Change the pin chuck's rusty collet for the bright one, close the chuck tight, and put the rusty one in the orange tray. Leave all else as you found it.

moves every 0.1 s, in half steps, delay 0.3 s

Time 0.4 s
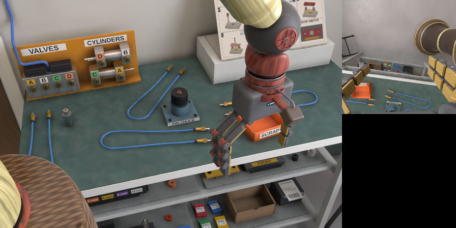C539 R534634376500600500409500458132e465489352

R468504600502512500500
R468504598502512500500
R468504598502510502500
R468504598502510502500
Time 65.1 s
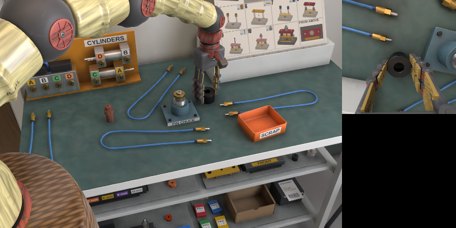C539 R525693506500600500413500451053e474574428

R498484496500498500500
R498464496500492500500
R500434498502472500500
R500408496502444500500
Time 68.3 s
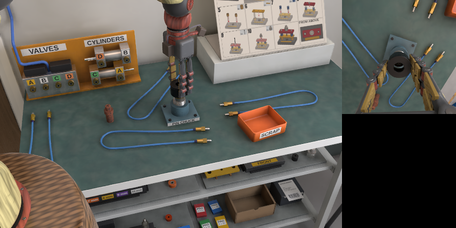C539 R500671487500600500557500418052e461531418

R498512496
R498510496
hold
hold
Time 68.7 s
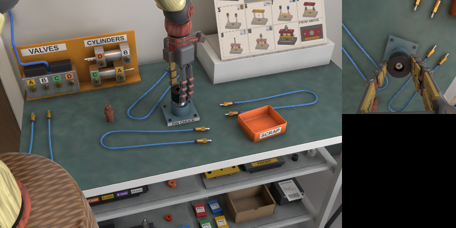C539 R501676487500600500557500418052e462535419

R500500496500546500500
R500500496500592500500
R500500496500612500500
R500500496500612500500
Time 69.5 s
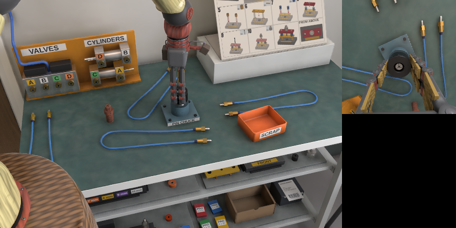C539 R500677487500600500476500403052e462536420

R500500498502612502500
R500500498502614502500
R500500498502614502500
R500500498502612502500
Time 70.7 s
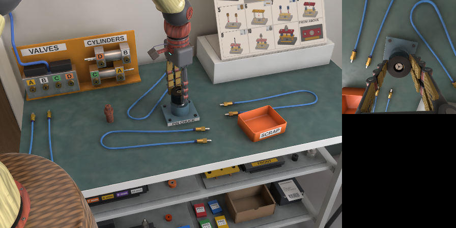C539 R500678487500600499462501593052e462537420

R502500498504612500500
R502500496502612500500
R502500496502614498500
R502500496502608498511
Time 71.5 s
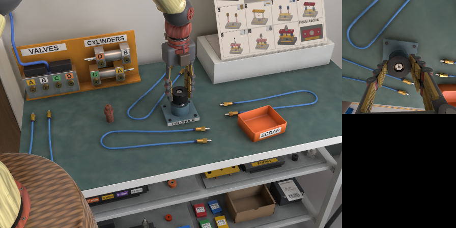C539 R500678487499600500595501532052e462537420

R500496498502456498500
R498494496502412498500
R498494496500392500500
R498494498500388500500
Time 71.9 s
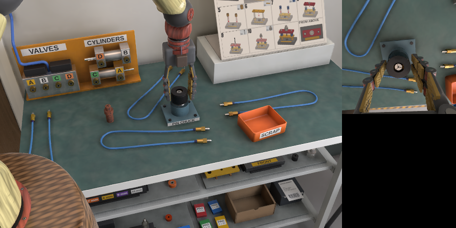C539 R501678487500600500597500523064e462537420

R500496498500388498500
R500496496500388498500
R500496496500390500500
R500496496500390500500
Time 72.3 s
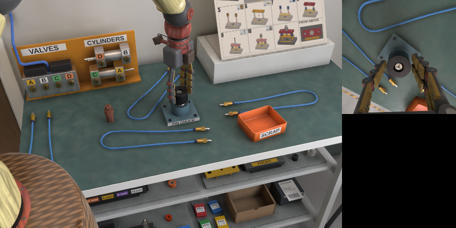C539 R500678487500600500552500586063e462536420

R500496496500388500500
R500496498500388500500
R500496498500388498500
R498496498500388498500
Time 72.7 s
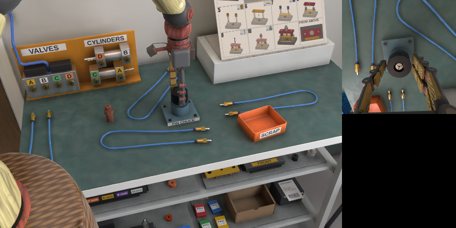C539 R500678487500600500471500596063e462536420

R498496496500390500500
R500496496500390500500
R500496496500388500500
R500496498500388498500
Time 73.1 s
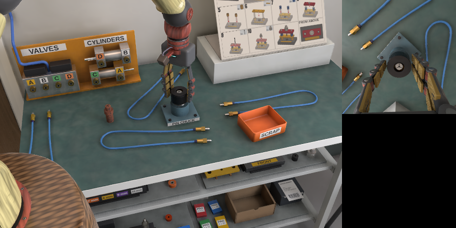C539 R500678487500600500414500552063e462536420

R500496498502388498500
R498496498500390500500
R498494496500390500500
R500496498500388500500
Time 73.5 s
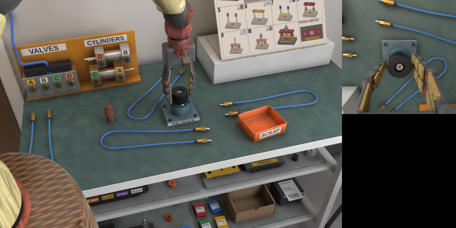C539 R501678487500600500408500462063e462536420

R500496496500388498500
R500496496500388498500
R498496498502388500500
R498496498500394500460
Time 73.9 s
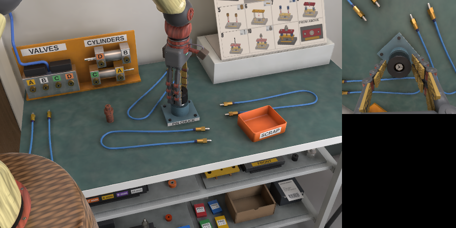C539 R501678487500600500466500406063e462536420

R500496496500420500460
R500496498500452500460
R500496496500478500500
R498496496500492500460
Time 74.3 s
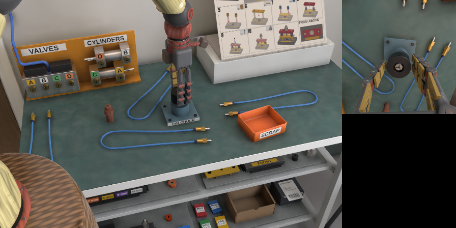C539 R500678487500600500544500410063e462536420

R498496496500500500490
R498496496500502500490
R498496496500500500490
hold
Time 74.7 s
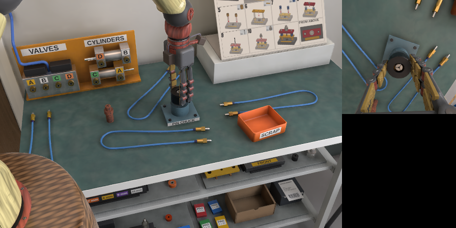C539 R501678487500600500557500418053e462536420

hold
hold
hold
hold
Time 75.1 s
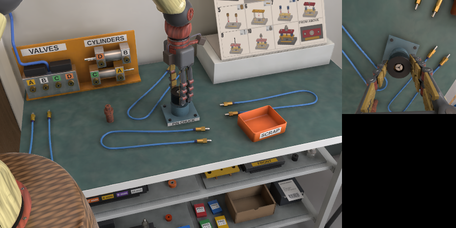C539 R501678487500600500557500418052e462536420

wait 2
R498496496500546500500
R498496496500594500500
R498496496500612500500
R498496496500612500500
R498496496502612500500
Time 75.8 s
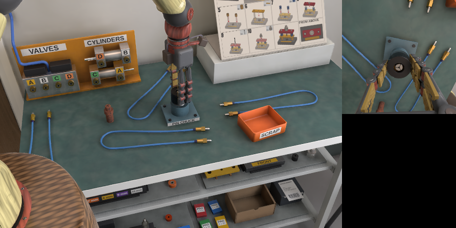C539 R501678487500600500537500407052e462536420

R498496498502614502500
R498496498502614502500
R498496498502612500500
R498496498500612500500
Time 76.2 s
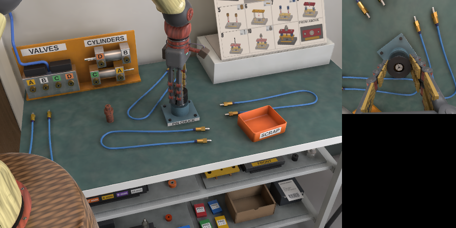C539 R501678487500600500456500410052e462536420

R500496500502612502500
R500496500502612502500
R500496500502612502500
R500496500502612502500
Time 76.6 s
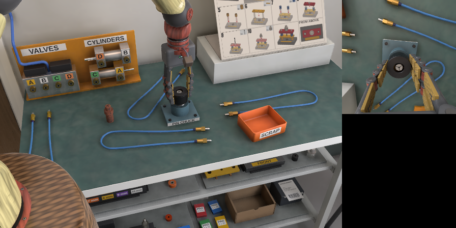C539 R500678487500600499404500473052e462536420

R500496500502612502500
R502496500502612502500
R502496500502612502500
R502496498502610502500
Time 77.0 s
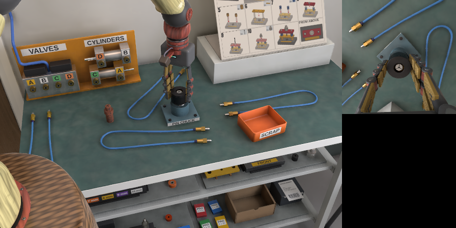C539 R500678487500600499416501554052e462536420

R502496498502610500500
R502496498502612500500
R502496498502612500500
R502496496502612500500
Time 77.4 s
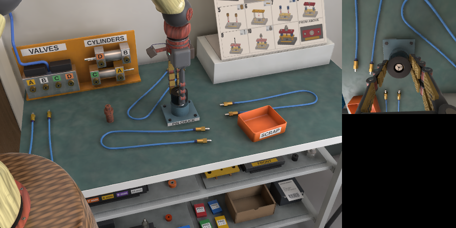C539 R500678487500600499482501598052e462537420

R502496496502612500500
R502496496502612500500
R502496496502606498511
R502496496500580498500
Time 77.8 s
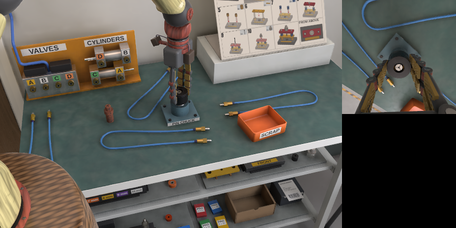C539 R500678487499600499562501579052e462537420

R502496496500550500500
R501496494500524498500
R500496496500500498500
R498496498500454498500
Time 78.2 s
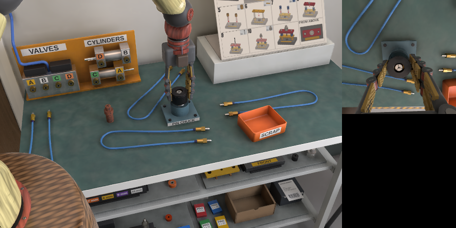C539 R500678487499600500597501523053e462537420

R498496498500410500500
R498496498500390500500
R500496496500388500500
R500496496500390500500
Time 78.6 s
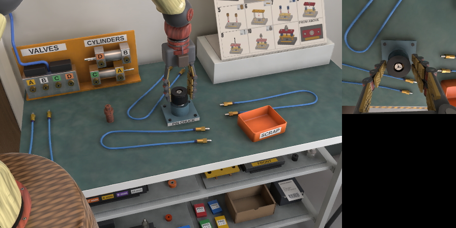C539 R501678487500600500592500539064e462537420

R500496496502390500500
R500496498502388500500
R500494496500388498500
R500494498500388498500
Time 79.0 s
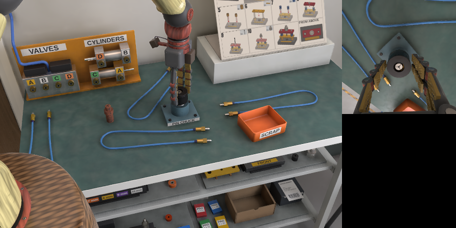C539 R500678487500600500533500594063e462537420

R498496498500388498500
R500496498500388500500
R500496496500390500500
R500496496500390498500
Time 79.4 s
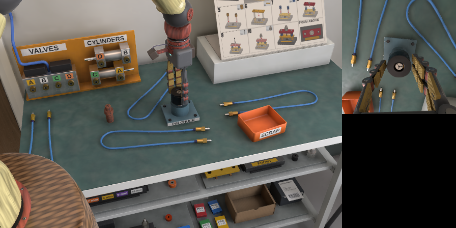C539 R500678487500600500452500588064e462536420

R498496496500388498500
R498496498500388500500
R500496498500388500500
R500496498500390500500
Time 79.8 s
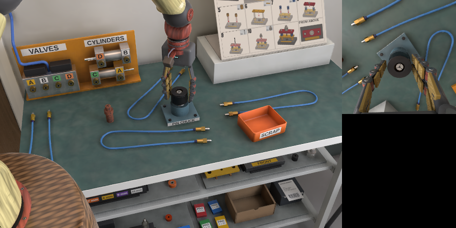C539 R500678487500600500403500523064e462536420

R500496496500390498500
R498496496502388498500
R498496496500388500500
R500496498500388500500
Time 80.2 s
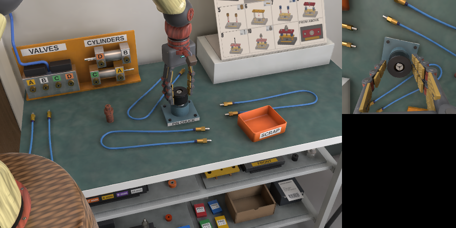C539 R501678487500600500412500453063e462537420

R500496498500388500500
R500496498500390498500
R498496498502394498460
R498496496502420500460
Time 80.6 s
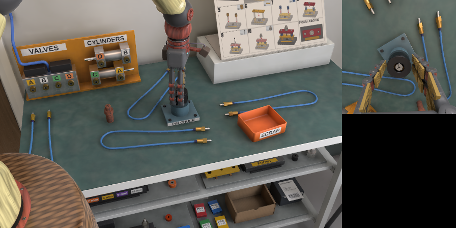C539 R500678487500600500476500403063e462537420

R500494496500452500460
R500494496500478500500
R498496498500492500460
R498498498500498500460
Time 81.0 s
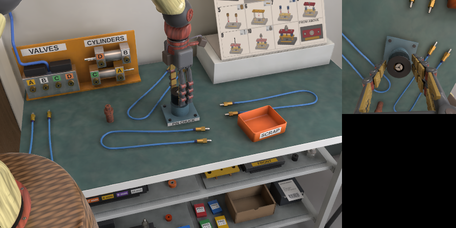C539 R500678487500600500551500414063e462536420

R500498496500500500490
R500498496500502500490
R500498496500502500490
R500498496500500500500
